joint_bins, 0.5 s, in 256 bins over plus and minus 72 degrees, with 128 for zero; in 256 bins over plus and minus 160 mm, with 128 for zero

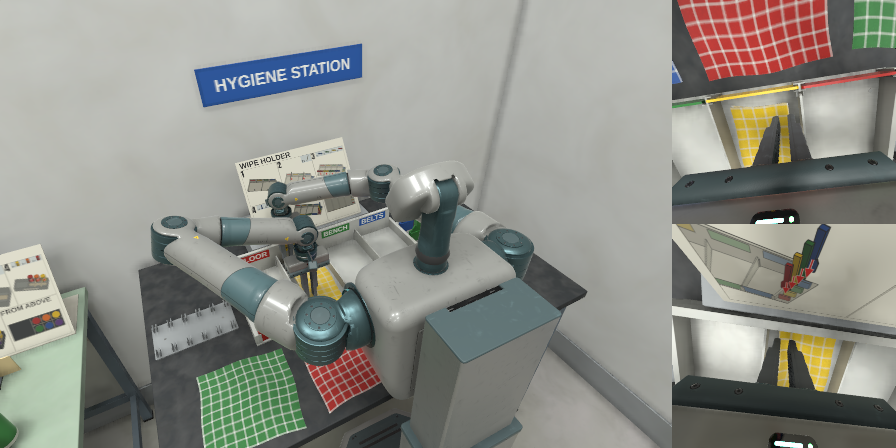R joints 91 -7 -99 63 -85 83 67, 648 144 60, 0 0 -100, 3 -100 0, 14. L joints 101 35 -109 132 -93 75 -83, 441 138 60, 0 0 -100, -2 100 0, 14. Torso joints 666. Base. Camera -390 398 982, 74 -32 -60, -42 -91 -4

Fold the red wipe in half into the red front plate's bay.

132 128 130 128 131 132 128 27 134 129 131 128 137 130 125 28 127 128 128 128
